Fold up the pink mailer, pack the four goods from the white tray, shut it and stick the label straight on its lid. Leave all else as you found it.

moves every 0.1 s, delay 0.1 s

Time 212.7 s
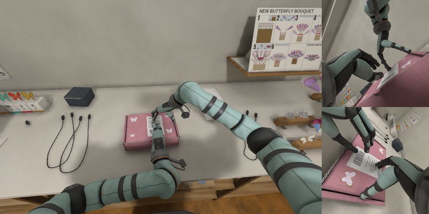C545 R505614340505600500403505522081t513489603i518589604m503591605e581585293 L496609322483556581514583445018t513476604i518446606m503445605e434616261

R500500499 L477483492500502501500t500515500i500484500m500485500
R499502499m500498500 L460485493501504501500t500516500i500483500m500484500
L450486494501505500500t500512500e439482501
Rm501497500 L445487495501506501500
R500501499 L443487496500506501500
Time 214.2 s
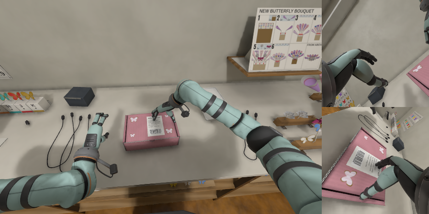C545 R505614340507600499403507522081t513489603i518589604m503590605e581584294 L449594317497556583502583444060t512497604i518424606m503425605e377582252

L501499500
hold
hold
Rm501498500
L501499499
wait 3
Rm500499501
hold
R501502499
R501503499
R501504499
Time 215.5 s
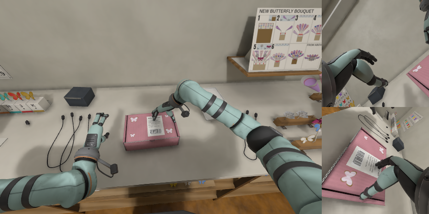C545 R505614340507600499403507522081t513489603i518589604m503590605e581584294 L449594317497556583502583444060t512497604i518424606m503425605e377583252

hold
R500504499
hold
R501504499
Rm501499501
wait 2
R501498499
R502497497498501495500
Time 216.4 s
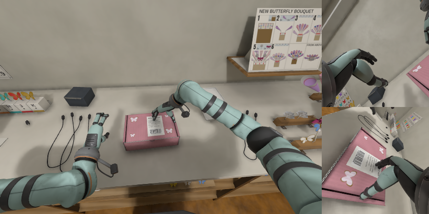C545 R505614340506600499403506522081t513489603i518589604m503590605e581584294 L449594317497556583502583444060t512497604i518424606m503425605e377583252

R502497489
R503497481 L500498499501500500500
R504499478 L501498498
R504502480
R502506487m499501499
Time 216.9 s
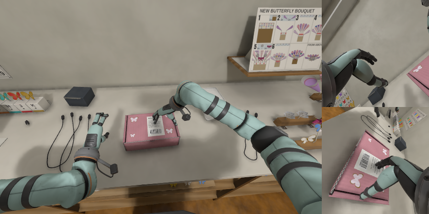C545 R507613333510599498403510523081t513489603i518589604m504589606e585583292 L449594317497555583502583445060t512497604i518424606m503425605e378583251

R501509495
R501510499m501500500
R501510499
Rm502499502
Rm503499503
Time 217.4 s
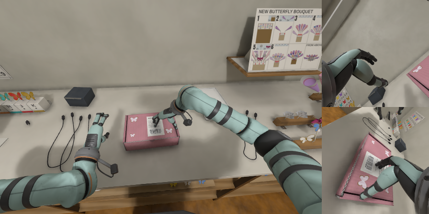C545 R507615331508600499403508523081t513489603i518589604m502590603e586585291 L449594317497555583502583445060t512497604i518424606m503425605e377583252

hold
Rm504499503
R501508499
R501503500497498495500
R500498498496498494500m504499503
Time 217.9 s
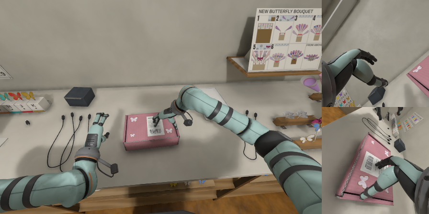C545 R507615331507600499403507524081t513489603i518589604m502590604e587585291 L449594317497555583502583445060t512497604i518424606m503425605e377583252

R501497490
R503498482
R503500477
R503503478m501497500
R503507487
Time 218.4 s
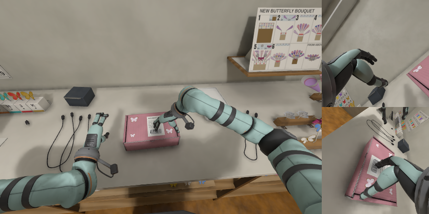C545 R508614323511599497403511522081t513489603i518589604m505591607e589583290 L449594317497555583502583445060t512497604i518424606m503425605e378583251

R502511495m500497500
R501511498499499498500
R501512499m502495502
hold
Rm502494503
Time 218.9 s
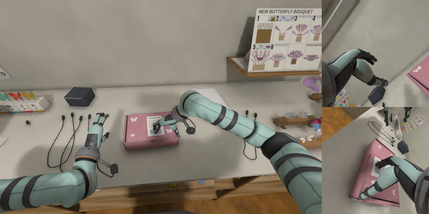C545 R508615322509600498403509522081t513489603i518589604m503592604e590585289 L449594317497555583502583445060t512497604i518424606m503425605e377583252

hold
hold
R501500499m502494503e495497505
R502490499497500495500m502493504e496490508
R505481501498501496500e500484508
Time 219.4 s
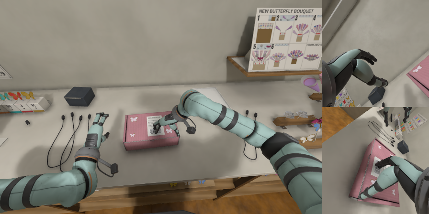C545 R508614322509600497403510522081t513489603i518589604m504590606e590585289 L449594317497555583502583445060t512497604i518424606m503425605e377583252

R512475503499503499500m500499500
R528476508500506502500m499504498
R543479514501509504500
R550480517502510505500
R550480518502510505500
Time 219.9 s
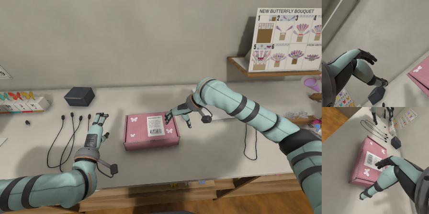C545 R522603327506600497406507532081t513490603i518589604m504589606e600578287 L449594317497555583502583445060t512497604i518424606m503425605e378583252

R550480517502511505500e528492478
R546482516501510504500
R528489509501506502500
R509495502
hold
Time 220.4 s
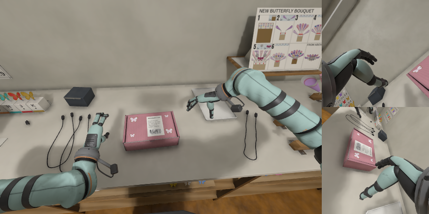C545 R543595334498600499412499547081t513490603i518589604m504589605e613573276 L449594317497555583501583445060t512497604i518424606m503425605e377583252

hold
hold
hold
R500499499
hold
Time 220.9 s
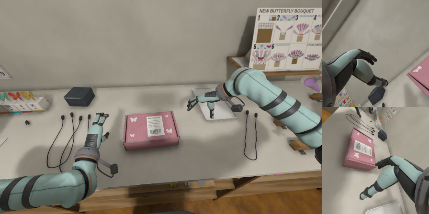C545 R543595334499600499412499547081t513490603i518589604m504589605e614573276 L449594317497555583502583445060t512497604i518424606m503425605e377583251

hold
hold
hold
hold
hold
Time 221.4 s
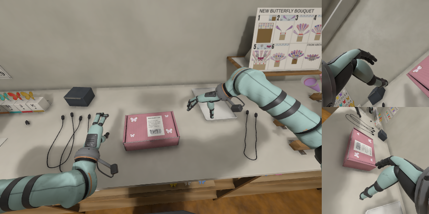C545 R543595334499600499412499547081t513490603i518589604m504589605e614573276 L449594317497555583502583445060t512497604i518424606m503425605e377583251

done
